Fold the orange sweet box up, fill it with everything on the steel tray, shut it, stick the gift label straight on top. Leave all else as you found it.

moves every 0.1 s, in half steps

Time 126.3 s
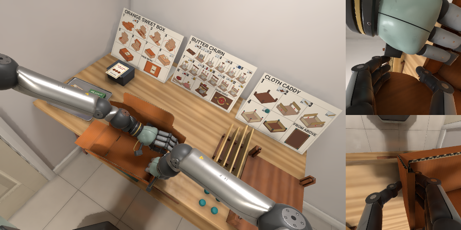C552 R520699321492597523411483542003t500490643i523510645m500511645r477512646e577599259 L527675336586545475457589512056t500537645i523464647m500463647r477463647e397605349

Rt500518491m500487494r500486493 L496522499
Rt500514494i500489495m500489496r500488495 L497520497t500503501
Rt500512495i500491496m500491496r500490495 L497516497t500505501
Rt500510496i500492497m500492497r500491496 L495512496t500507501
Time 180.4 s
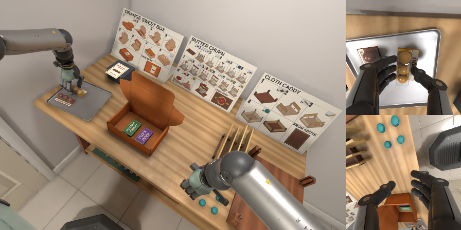C552 R551665302501598521432516428034t500473645i523525647m500525646r477525646e585571226 L404697427500600500554500584027t500523645i523478646m500478647r477478646e386593361

L532416471500498500500
L552418451500490500500
L575432436498468499500
L590452425497442501500
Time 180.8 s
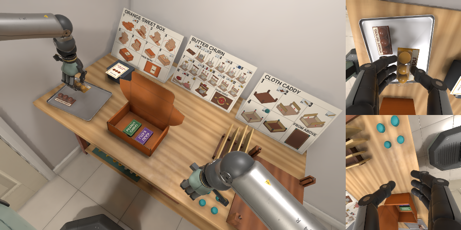C552 R551665301501598521432516428034t500473645i523525647m500525646r477525646e585571226 L416681418500600501544499590027t500523645i523479646m500478647r477478646e377582359

L598470421497424501500
L603478417498414499500
L602484416498410499500e531502507
L607482414498408499500e548498509
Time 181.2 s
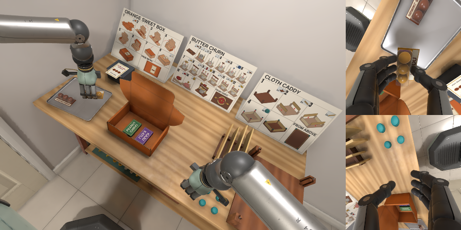C552 R551665302501598521432515428034t500473645i523525647m500525646r477525646e585571226 L438676401500600501484499599027t500523645i523479646m500478647r477478646e380582360

L609486419498420499500e567490510
L611492424498436499500e583470507
L613498431498452499500e602456502
L613500437500462500500e606472497
